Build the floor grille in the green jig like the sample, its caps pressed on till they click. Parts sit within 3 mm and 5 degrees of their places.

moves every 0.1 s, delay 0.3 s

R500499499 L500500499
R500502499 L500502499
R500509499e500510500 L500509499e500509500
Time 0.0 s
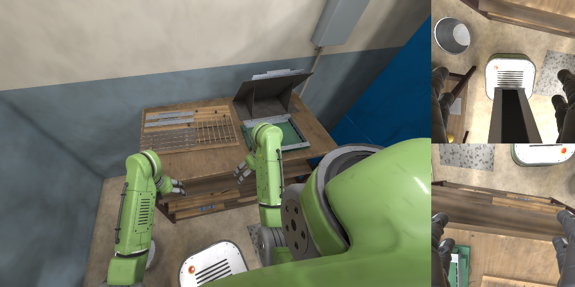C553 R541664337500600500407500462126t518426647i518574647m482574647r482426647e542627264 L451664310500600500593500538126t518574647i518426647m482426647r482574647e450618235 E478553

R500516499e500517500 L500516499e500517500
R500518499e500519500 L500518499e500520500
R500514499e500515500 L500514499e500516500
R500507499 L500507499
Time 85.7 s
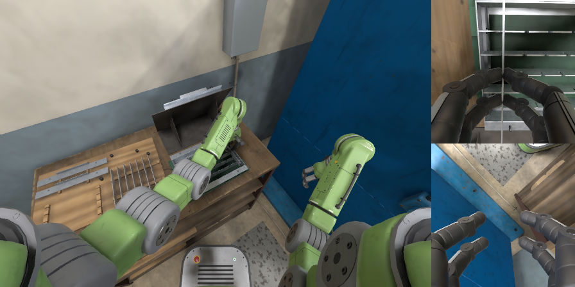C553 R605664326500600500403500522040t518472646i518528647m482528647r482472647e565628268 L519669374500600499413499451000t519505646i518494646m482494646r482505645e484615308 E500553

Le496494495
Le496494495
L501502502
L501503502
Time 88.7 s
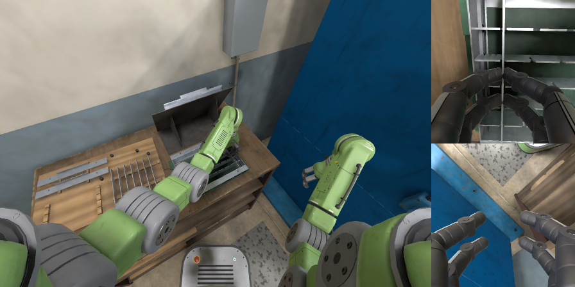C553 R605664326500600500403500522040t518472646i518528647m482528647r482472647e565628268 L518680375502600500413502451000t519505646i518494646m482494645r482505645e483617307 E500553

hold
hold
Lt500480488i500531480m500530480r500471481
L501502502t500494497i500510496m500510496r500491496
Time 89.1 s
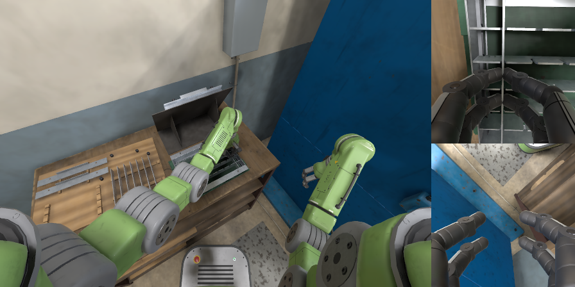C553 R605664326500600500403500522040t518472646i518528647m482528647r482472647e565628268 L518681375503600501413503451000t519505646i518494646m482494645r482505645e483617307 E500553

Lt500501500i500499500m500499500r500501500
L501502502500500501500t500501500i500499500m500499500
Lt500501500i500499500m500498500r500501500
L502503502t500502500i500499500r500501500
Lt500503499i500498499m500498499r500502499
Li500498499r500502499
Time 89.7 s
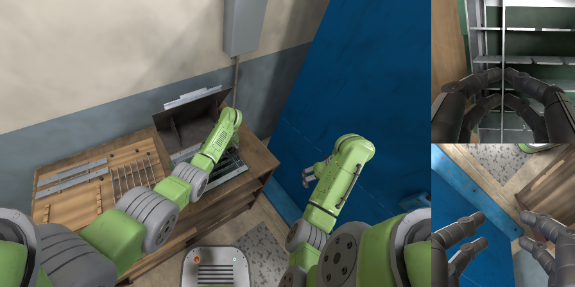C553 R605664326500600500403500522040t518472646i518528647m482528647r482472647e565628268 L518681375502600501413502451000t519507646i518491647m482492646r482508646e483617307 E500553

L501498502t500501500
L501488502t500501501m500499501r500501501
L498479501t500501501i500499501m500499501r500502501
L488475498m500499501
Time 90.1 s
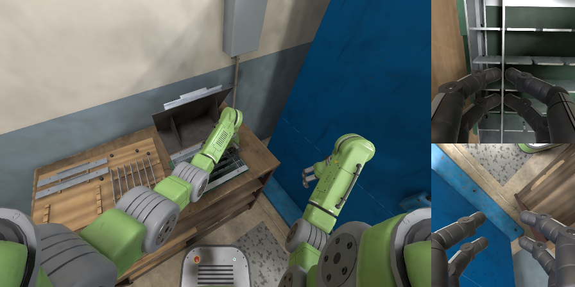C553 R605664326500600500403500522040t518472646i518528647m482528647r482472647e565628268 L518680375502600501413502451005t519510646i518489646m482490645r482510645e483617307 E500553

L476478494499501500500t500501501
L464486491t500501500
L456495489499501501500m500499500
L452500488
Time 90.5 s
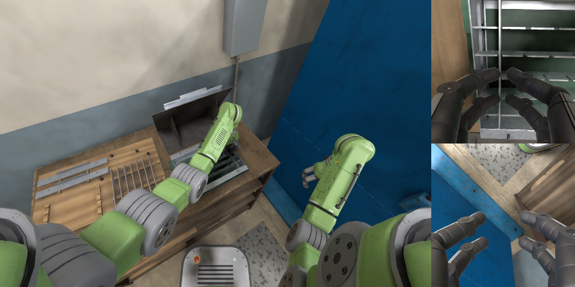C553 R605664326500600499403500522040t518472646i518528647m482528647r482472647e565628268 L512670373502600501412503452007t519511647i518488647m482489646r482511646e479620305 E500553

L451502488r500501501
L451502487
L451502487499501502500
L451502488
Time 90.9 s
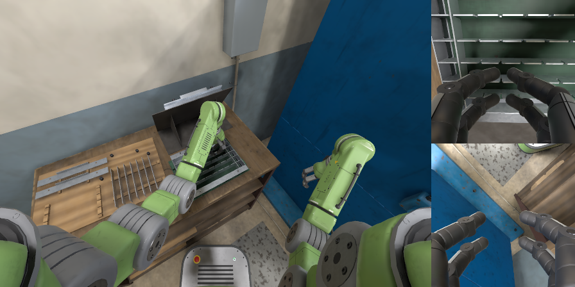C553 R605664326500600500403500522040t518472646i518528647m482528647r482472647e565628268 L495668368502600501412503453007t519512646i518488647m482488646r482511646e469628298 E500553

L451503488
L451503488499501501500
L450502487
L450502487499501501500
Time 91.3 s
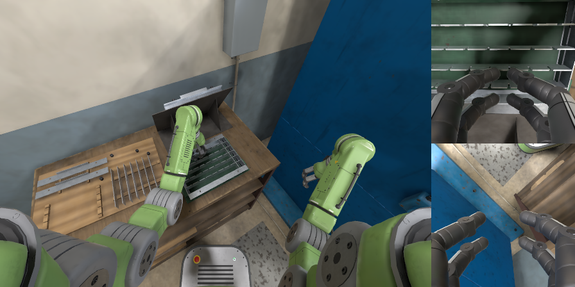C553 R605664326500600500403500522040t518472646i518528647m482528647r482472647e565628268 L473668362502600501411502454007t519512646i518488647m482488646r482512647e460632291 E500553

L451502487
L451502488499501502500
L453502488
L456503488
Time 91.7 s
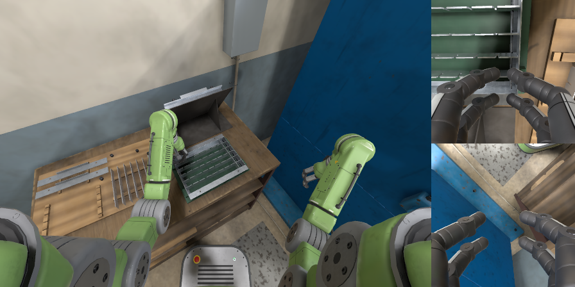C553 R606664326500600500403500522040t518472646i518528647m482528647r482472647e565628268 L449668355502600501411502455007t519512646i518488647m482488646r482512647e452633285 E500553

L462505490
L473508494
L485509497
L494506499
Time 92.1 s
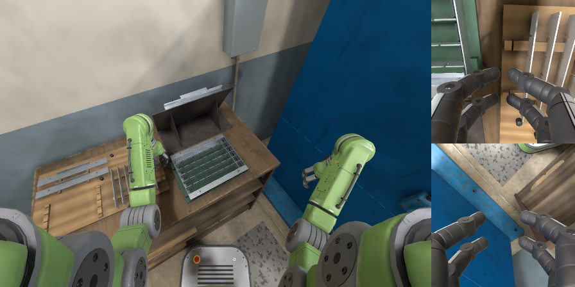C553 R606664326500600500403500522040t518472646i518528647m482528647r482472647e566628268 L430669350501600500411501455007t519512646i518488647m482488646r482512647e447633281 E500553

hold
hold
hold
hold
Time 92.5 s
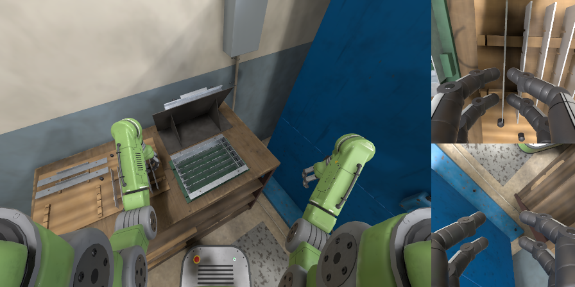C553 R606664326500600500403500522040t518472646i518528647m482528647r482472647e566628268 L425671349500600500411500455007t519512646i518488647m482488646r482512647e446634280 E500553

hold
L501500501
hold
L501500501
Le501486492
Le501486492
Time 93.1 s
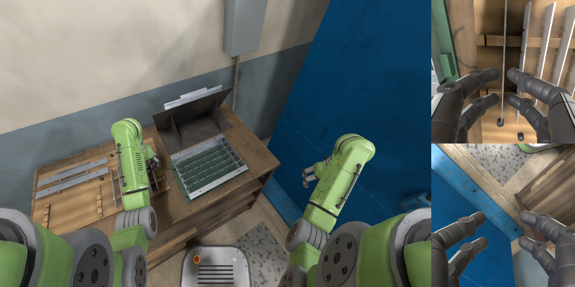C553 R606664326500600500403500522040t518472646i518528647m482528647r482472647e566628268 L425671349500600500411500455007t519512646i518488647m482488646r482512647e446634280 E500553

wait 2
L501510501500501500500
L501519501
L500521502
L500518502
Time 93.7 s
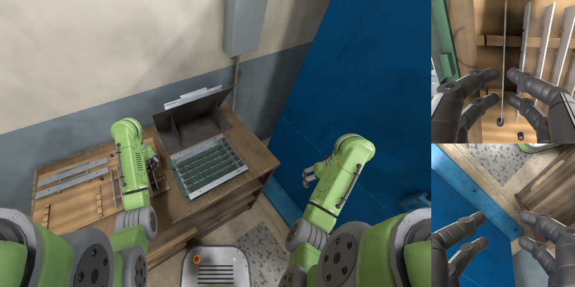C553 R606664326500600500403500522040t518472646i518528647m482528647r482472647e565628268 L425672349500600500410500456007t519512646i518488647m482488646r482512647e446635280 E500553

L501514501
L502509501
L501505501
L501502501
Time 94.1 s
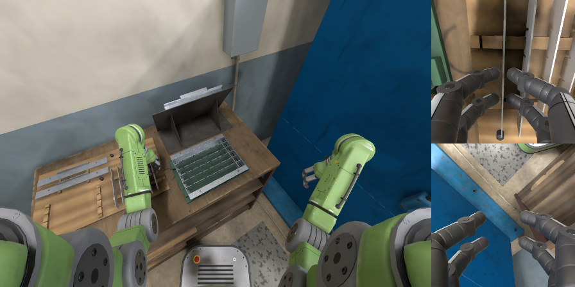C553 R606664326500600500403500522040t518472646i518528647m482528647r482472647e566628268 L425680349500600500410500456007t519512646i518488647m482488646r482512647e446638279 E500553

hold
Lt500498500i500503500m500502500r500496500
Lt500495500i500505500m500504500r500494500
Li500505500m500504500
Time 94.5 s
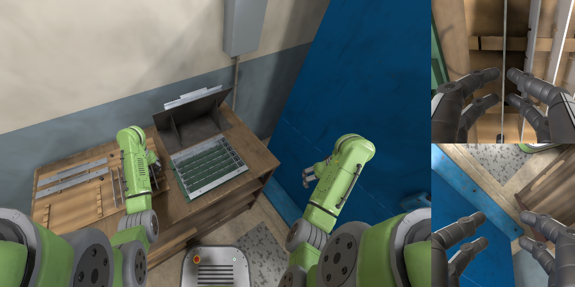C553 R606664326500600500403500522040t518472646i518528647m482528647r482472647e565628268 L425681349500600500410500456007t519512646i518488647m482488646r482512647e446638278 E500553

Lt500495500i500505500m500505500r500494499
Lt499500500i500501499m500505500
Lt500499500i500503499m500501500r500497499
Lt500488494i500520490m500517491r500481490
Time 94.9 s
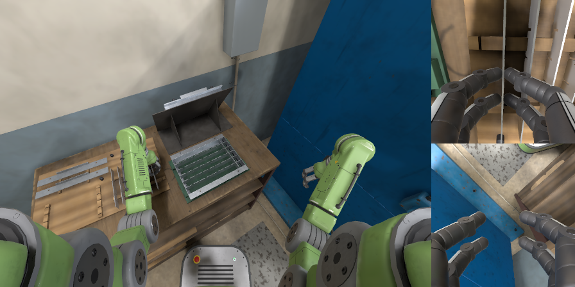C553 R606664326500600500403500522040t518472646i518528647m482528647r482472647e566628268 L425681349500600500410500456000t519507647i518492647m482491647r482508647e446638278 E500553

Lt500476486i500534478m500532479r500466478
Lt500470479i500542467m500540468r500458466
Li500541468m500539470r500459468
L501500501
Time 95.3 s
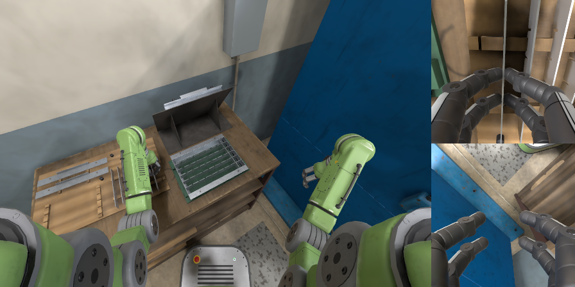C553 R606664326500600500403500522040t518472646i518528647m482528647r482472647e566628268 L425681349500600500410500456000t518506646i518494646m482494646r482506646e446638278 E500553

Lt500472481
hold
L501499501
L501489501
L502478501
L505471502
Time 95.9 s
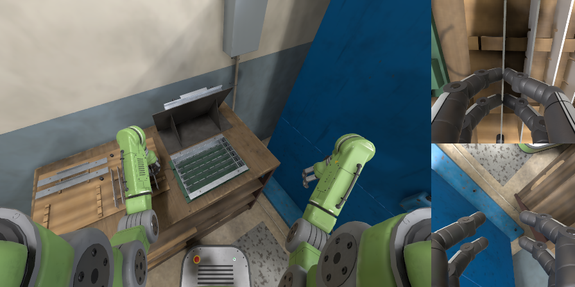C553 R606664326500600500403500522040t518472646i518528647m482528647r482472647e566628268 L425681349500600500410500456000t518505645i518494646m482494645r482505646e446638278 E500553

L510468504500499500500
L523473507
L536482510499498500500
L545491513
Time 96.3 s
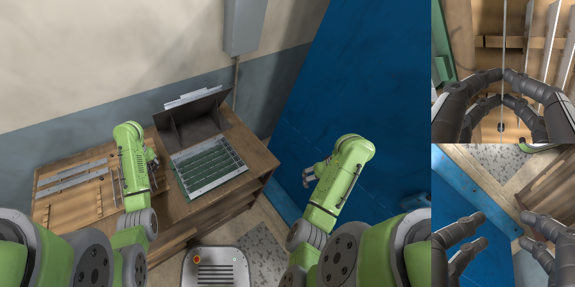C553 R606664326500600499403500522040t518472646i518528647m482528647r482472647e566628268 L427669349500600501410500456000t518505645i518494646m482494645r482505646e446633280 E500553

L549497514500498500500
L551500514500498500500
L551502514
L551501514500498499500
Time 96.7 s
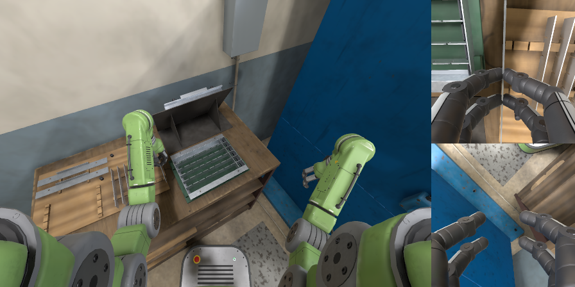C553 R606664326500600500403500522040t518472646i518528647m482528647r482472647e565628268 L445663354500600500412500453000t518505645i518494646m482494645r482505646e451629284 E500553

L551501514
L551501514
L552501514
L551501514
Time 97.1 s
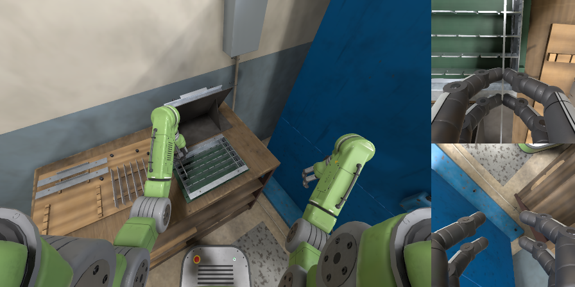C553 R606664326500600500403500522040t518472646i518528647m482528647r482472647e565628268 L467664359499600500413499451000t518505645i518494646m482494645r482505646e459629290 E500553

L551501515
L551501515
L550502514
L546506513
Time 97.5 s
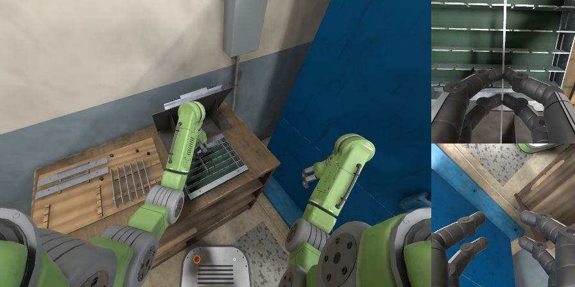C553 R605664326500600500403500522040t518472646i518528647m482528647r482472647e565628268 L486664364499600499413499451000t518505645i518494646m482494645r482505646e468627297 E500553

L540510512
L526514508
L512516505
L504511503
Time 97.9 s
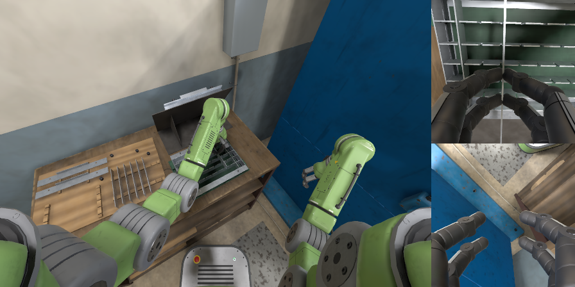C553 R605664326500600500403500522040t518472646i518528647m482528647r482472647e565628268 L506665369499600499413499451000t518505645i518494646m482494645r482505646e478622303 E500553

L501505502
hold
hold
hold
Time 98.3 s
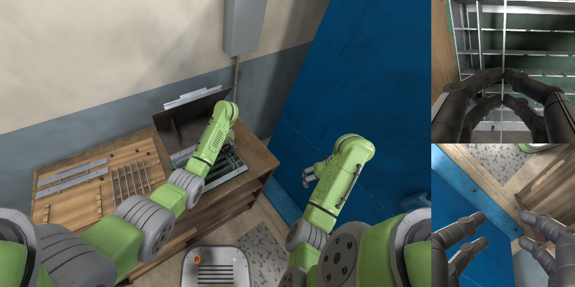C553 R605664326500600500403500522040t518472646i518528647m482528647r482472647e565628268 L511669370500600500413500451000t518505645i518494646m482494645r482505646e479621304 E500553

Le498491497
Le498491497
L501502503
hold
hold
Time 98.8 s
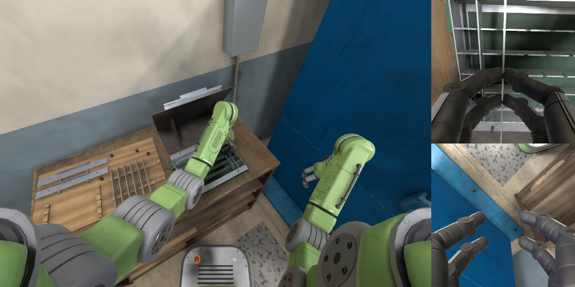C553 R605664326500600500403500522040t518472646i518528647m482528647r482472647e565628268 L511670370500600500413500451000t518505645i518494646m482494645r482505646e479622303 E500553

hold
L502503501499499500500
L502505500498499498500
L502506500498500497500
L501507501498500497500
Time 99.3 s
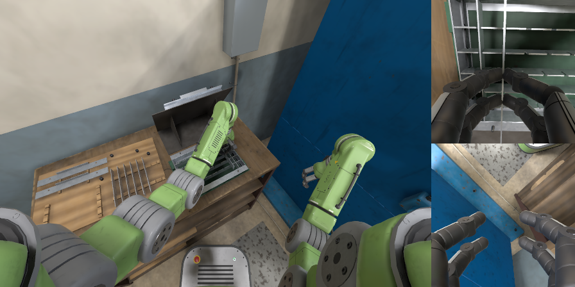C553 R605664326500600500403500522040t518472646i518528647m482528647r482472647e565628268 L511670371500600500413500450000t518505645i518494646m482494645r482505646e479621304 E500553

L501507502
L501506503
L501506503
L500505504m500539469r500461469
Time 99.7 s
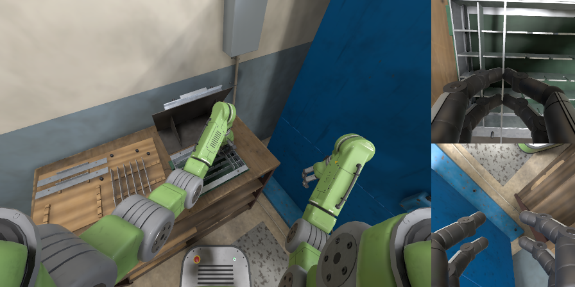C553 R605664326500600500403500522040t518472646i518528647m482528647r482472647e565628268 L511672370504600497413502450000t518505645i518494646m482494645r482505646e478622304 E500553

L500503504
L500503503501500501500
L501505502
L501506502502500501500
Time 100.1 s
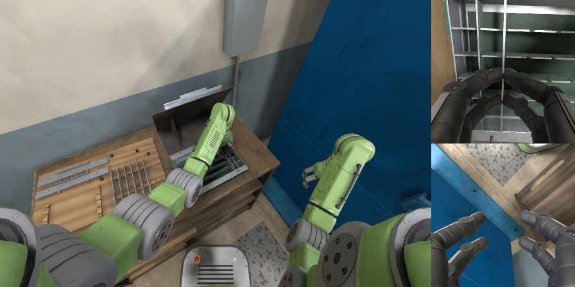C553 R605664326500600500403500522040t518472646i518528647m482528647r482472647e565628268 L511674371504600497413502450000t518505645i518494646m482494645r482505646e478621305 E500553

L501507501502500501500
L501507501502500501500
L502507501
L502507501501500501500
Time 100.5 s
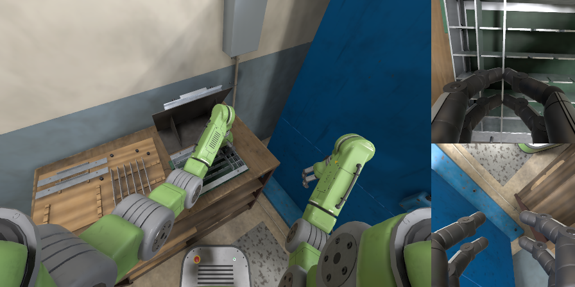C553 R605664326500600500403500522040t518472646i518528647m482528647r482472647e565628268 L511675371503600499413502450000t519505645i518494646m482494645r482505646e478623303 E500553

L502507501
L501507501
L501507501
L501507501
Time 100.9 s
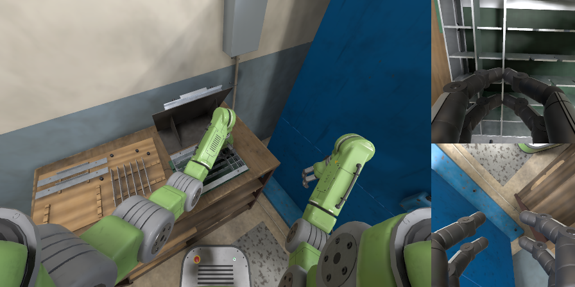C553 R605664326500600500403500522040t518472646i518528647m482528647r482472647e565628268 L511678371502600501413502450000t519505645i518494646m482494645r482505646e478624302 E500553

L501506502
L501505502
L501505502
hold
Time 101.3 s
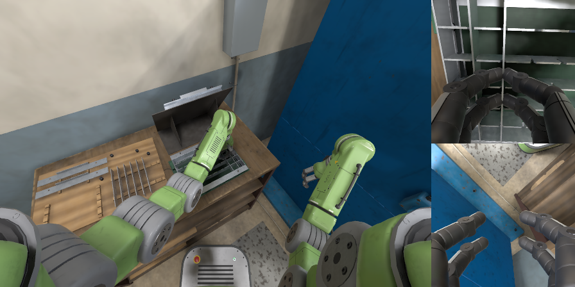C553 R605664326500600500403500522040t518472646i518528647m482528647r482472647e565628268 L511680371502600501413502450000t519505645i518494646m482494645r482505646e478624302 E500553

hold
L502502501t500480488i499531480m499530481r499470481
Lt500494497i500510496m500510496r500490496
Lt500501500i500499500m500499500r500501500
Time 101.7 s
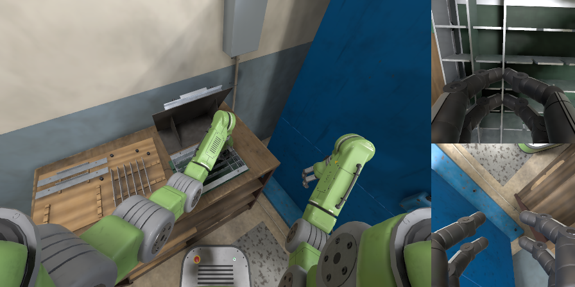C553 R605664326500600500403500522040t518472646i518528647m482528647r482472647e565628268 L511681371502600501413502450000t519505645i518494646m482494645r482505646e478624302 E500553

L501502501t500501500m500499500
Lt500501499i500499499m500499499r500501499
Lt500502499i500498499m500499499r500501499
Li500498500m500498500r500502500
L501498502t500502500i500498500m500498500r500502500
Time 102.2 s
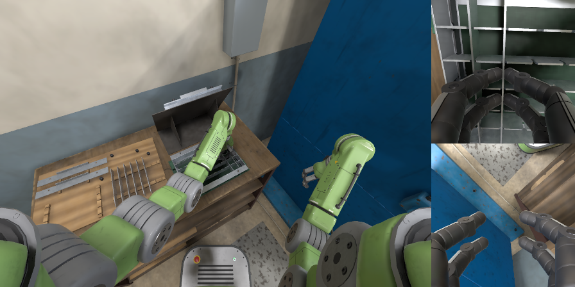C553 R605664326500600500403500522040t518472646i518528647m482528647r482472647e565628268 L511680371502600501413502450000t519508646i518492647m482492646r482507647e478624302 E500553

L501487502t500500501r500501500
L497478501t500501501i500498500r500502500
L487475497t500501501m500499501
L474479494499501501500t500502501r500502501
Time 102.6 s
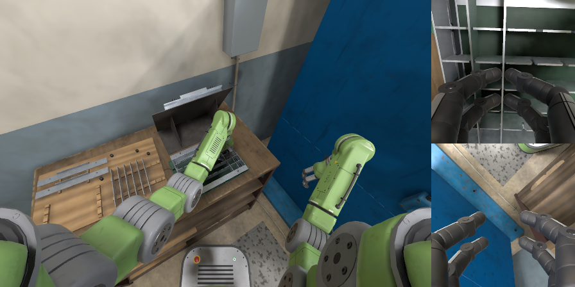C553 R605664326500600500403500522040t518472646i518528647m482528647r482472647e565628268 L511679371502600501413502450004t519510645i518490646m482490646r482509646e478624302 E500553

L463488491m500499501
L455496489499501501500
L452500488
L452501488499501501500
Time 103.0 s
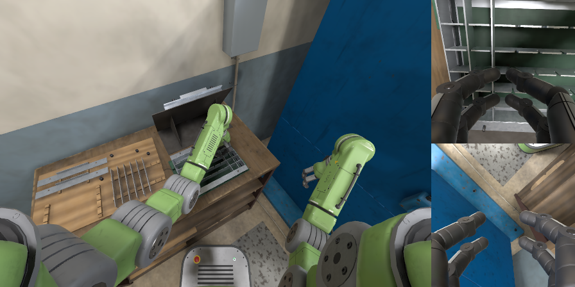C553 R605664326500600500403500522040t518472646i518528647m482528647r482472647e565628268 L500668368502600502413502451007t519511647i518488646m482488647r482511647e473627299 E500553

L452502488
L451503488499501501500
L451503488
L451503488498501501500
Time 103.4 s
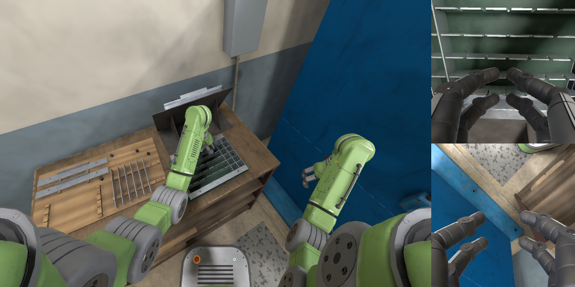C553 R605664326500600500403500522040t518472646i518528647m482528647r482472647e565628268 L482668363502600502412502452007t519511647i518488646m482488647r482512647e463632292 E500553

L451502488
L451502488499501501500
L451502488
L451502488499501502500
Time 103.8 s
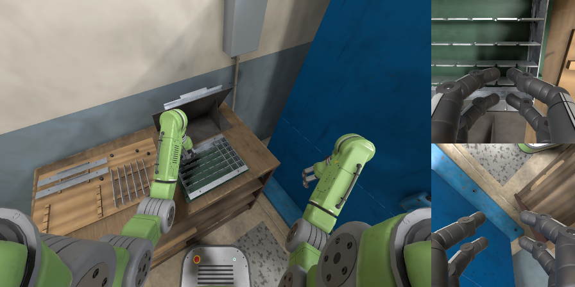C553 R606664326500600500403500522040t518472646i518528647m482528647r482472647e565628268 L458668356502600501412502453007t519511647i518488646m482488647r482512647e455633286 E500553

L451502488
L453502488500501501500
L456503488500501501500
L463505491
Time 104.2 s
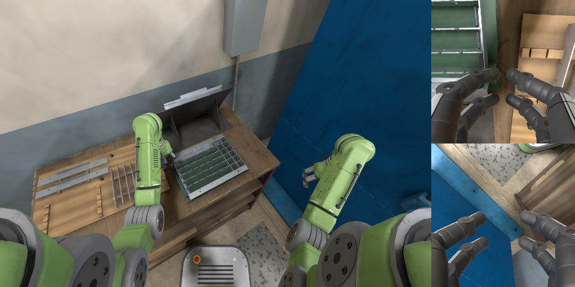C553 R606664326500600500403500522040t518472646i518528647m482528647r482472647e565628268 L439668351501600500411501455007t519511647i518488646m482488647r482512647e449633281 E500553

L476508494
L487508498
L495505500
L500502501
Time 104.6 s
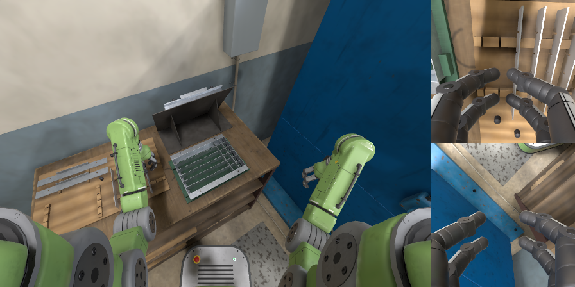C553 R606664326500600500403500522040t518472646i518528647m482528647r482472647e566628268 L420670346501600501410501455007t519511647i518488646m482488647r482512647e444634279 E500553

hold
Le500482494
hold
hold
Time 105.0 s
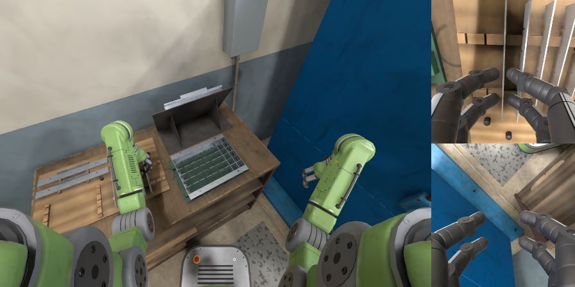C553 R606664326500600500403500522040t518472646i518528647m482528647r482472647e566628268 L419671346500600500410500456007t519511647i518488646m482488647r482512647e444634278 E500553

L501500501
Le500481494
hold
hold
L500510500
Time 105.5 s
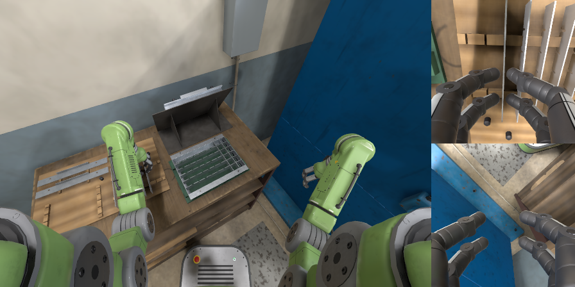C553 R606664326500600500403500522040t518472646i518528647m482528647r482472647e566628268 L419671346500600500410500455007t519511647i518488646m482488647r482512647e444634278 E500553

L500519500
L501520501500501500500
L501518502
L501514501
L501509500
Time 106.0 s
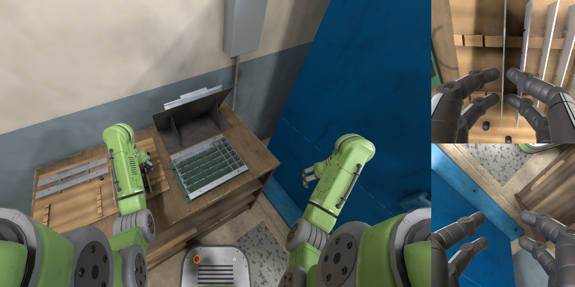C553 R606664326500600500403500522040t518472646i518528647m482528647r482472647e565628268 L418676345500600500410500456007t519511647i518488646m482488647r482512647e444637277 E500553

L501504501
L501502501
hold
Lt500497500i500502501m500503500r500496500
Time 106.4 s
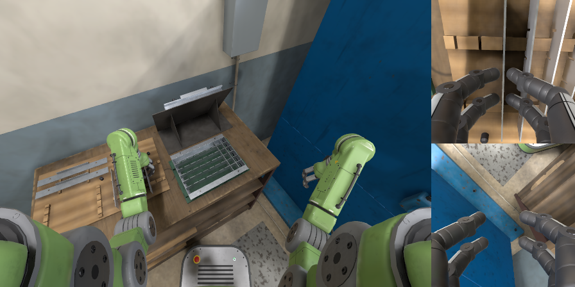C553 R606664326500600500403500522040t518472646i518528647m482528647r482472647e566628268 L418681345500600500410500456007t519511647i518488646m482488647r482512647e444638277 E500553

Lt500494500i500504501m500505500r500494500
Lm500505500
Lt500495500i500506500m500506500r500495500
Lt500494497i500509496m500509496r500491496
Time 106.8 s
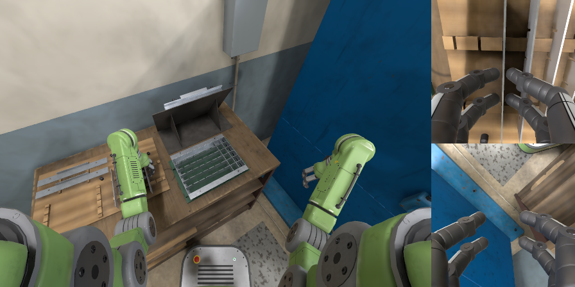C553 R606664326500600500403500522040t518472646i518528647m482528647r482472647e566628268 L418681346500600500410500456001t519508647i518490647m482491647r482508647e444638276 E500553

Lt500483490i500525485m500526485r500474485
Lt500473481i500538472m500538471r500462471
Lt500471480i500540469m500541468r500459467
Lm500540469
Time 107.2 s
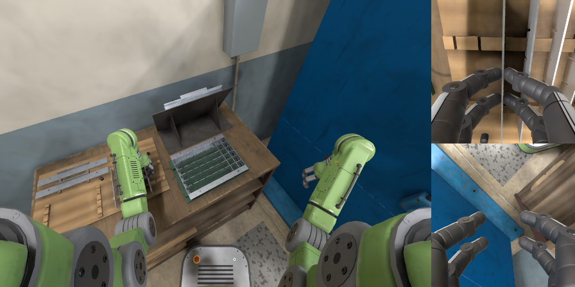C553 R606664326500600500403500522040t518472646i518528647m482528647r482472647e566628268 L418681345500600500410500456000t519506647i518493647m482493647r482506647e444638276 E500553

Lr500460469
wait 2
L501489501
L502477501
L504470502
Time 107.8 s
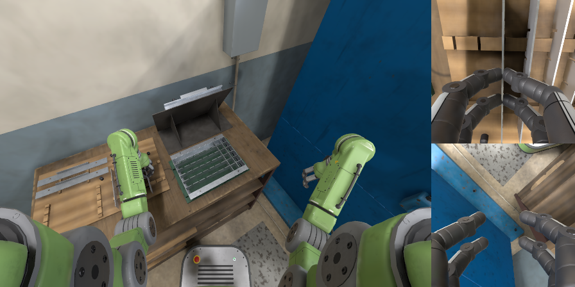C553 R606664326500600500403500522040t518472646i518528647m482528647r482472647e566628268 L418681345500600500410500456000t519504646i518493646m482494646r482505646e445638276 E500553

L510469503499499500500
L522473507
L536482510
L545491512
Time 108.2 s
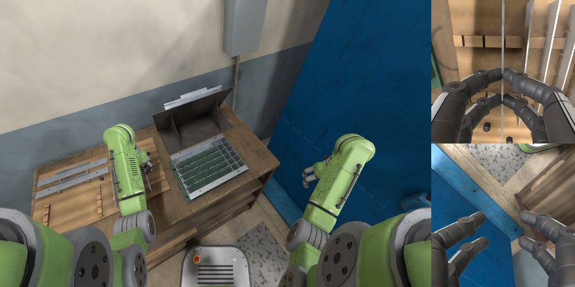C553 R606664326500600499403500522040t518472646i518528647m482528647r482472647e566628268 L419671346500600501410500456000t519504646i518493646m482494646r482505646e444634278 E500553

L549497513500499500500
L550500514
L551501514
L551501513500499499500
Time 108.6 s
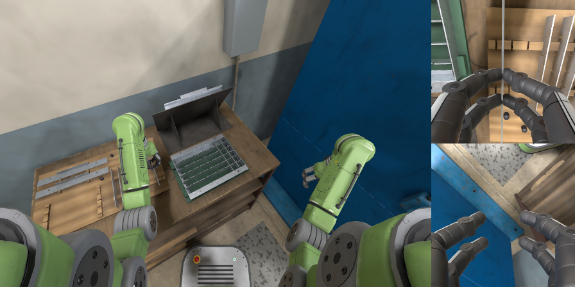C553 R606664326500600500403500522040t518472646i518528647m482528647r482472647e565628268 L438663350499600500411499455000t519504646i518493646m482494646r482505646e449629281 E500553

L551501513
L551501514
L551501514
L551501513500499499500
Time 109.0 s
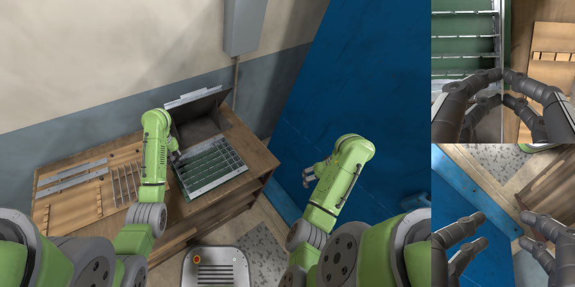C553 R606664326500600499403500522040t518472646i518528647m482528647r482472647e565628268 L457663355499600500411499454000t519504646i518493646m482494646r482505646e456629285 E500553

L551501513
L551501514500499500500
L550502514
L546506513501499499500
